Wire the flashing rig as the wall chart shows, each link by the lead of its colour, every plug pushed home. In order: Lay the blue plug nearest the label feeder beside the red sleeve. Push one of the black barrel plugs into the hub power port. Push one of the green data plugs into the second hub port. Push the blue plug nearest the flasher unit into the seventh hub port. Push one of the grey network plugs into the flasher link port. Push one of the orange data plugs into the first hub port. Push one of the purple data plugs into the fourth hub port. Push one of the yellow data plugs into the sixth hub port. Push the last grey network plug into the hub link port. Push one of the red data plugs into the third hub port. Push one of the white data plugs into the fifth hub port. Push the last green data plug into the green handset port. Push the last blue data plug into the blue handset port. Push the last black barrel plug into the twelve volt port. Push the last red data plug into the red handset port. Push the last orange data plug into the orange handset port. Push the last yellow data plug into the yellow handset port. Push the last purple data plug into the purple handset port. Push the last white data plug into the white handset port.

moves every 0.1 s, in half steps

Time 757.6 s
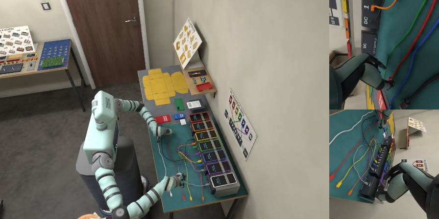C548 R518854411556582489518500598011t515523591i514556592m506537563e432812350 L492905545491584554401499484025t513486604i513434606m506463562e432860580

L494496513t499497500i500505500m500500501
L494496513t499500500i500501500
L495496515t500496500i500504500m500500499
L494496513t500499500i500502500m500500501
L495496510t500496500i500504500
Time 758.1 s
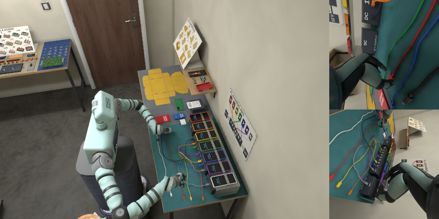C548 R518854411556582489518500598011t515523591i514556592m506537563e432812350 L490905548491584554401499484017t513482604i513441605m505463561e430859583

L496496508t500498500m500500501
Lt500494499i500506499m500500498
Lt500501500i499500500m499500500
Lt500497500i500503500m500500499
L498498501500502500500t500501501i500498501m500500501
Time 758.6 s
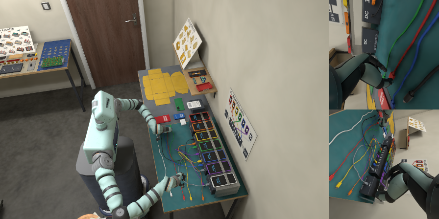C548 R518855411556582489518500598011t515523591i514556592m506537563e432812350 L490905549491584554401499484013t513479604i513444605m505464562e430858584

L499496503500508500500i500499500e505482513
L498496505498516501500
L496506506498514501500
L495516504500510500500
L498516501
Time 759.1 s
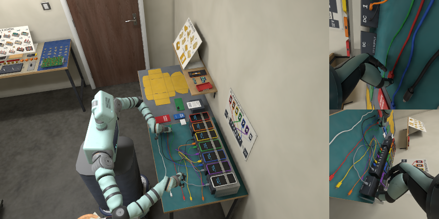C548 R518854411556582489518500598011t515523591i514556592m506537563e432812350 L490906550496584554400499495013t513479605i513443605m505464562e430854588

L498510501t500496500i500502500
L498504501499500496500t500494500i500504500
L498502501500500494500i500504500
Lt501492499i500505500
Lt502492499i501505500
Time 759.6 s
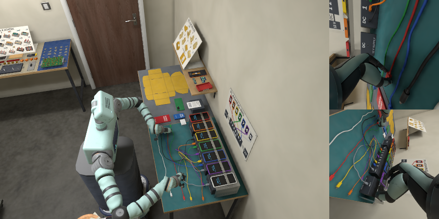C548 R517854411556582489518500598011t515523591i514556592m506537563e432812350 L490908550499584554400502495009t511477605i513446605m505464562e429855587

L499500503i501505500
Lt502496500i501506500
Lt502495498i501506498
Lt502489497i502511496m500500498
Lt502484494i503516493m500500497
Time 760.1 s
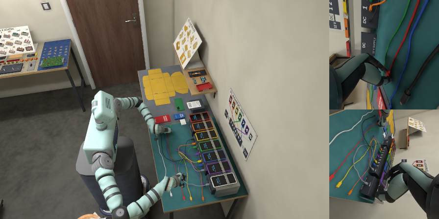C548 R518855411556582489518500598011t515523591i514556592m506537563e432812350 L490908550499584555400502495004t512473605i513448606m505463562e429855587

Lt502485495
L496500501t502483494i503518493m500500497
L496498499t502481493i503520492
L496494499m500500497
L496488499i501520491
